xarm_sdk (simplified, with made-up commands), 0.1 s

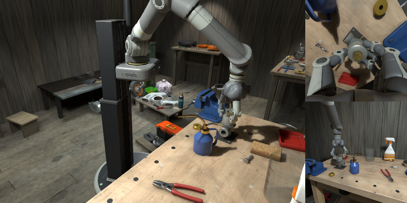R 598 -239 109, 0 0 -100, -27 96 0, 52, tips 0 -34 175, 30 27 176, 0 41 178, -30 27 177. Camera 501 -1148 558, -26 87 -41, 96 29 1
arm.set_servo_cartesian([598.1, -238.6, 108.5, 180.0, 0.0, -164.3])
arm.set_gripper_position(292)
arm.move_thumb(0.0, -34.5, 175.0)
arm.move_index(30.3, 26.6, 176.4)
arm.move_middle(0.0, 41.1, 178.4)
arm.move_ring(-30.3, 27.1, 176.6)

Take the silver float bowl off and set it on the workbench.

arm.set_servo_cartesian([599.1, -237.9, 112.2, 179.9, 0.0, -138.9])
arm.set_gripper_position(209)
arm.move_thumb(0.0, -14.9, 168.9)
arm.move_index(30.3, 23.2, 175.4)
arm.move_middle(0.0, 20.5, 174.3)
arm.move_ring(-30.3, 22.4, 175.4)
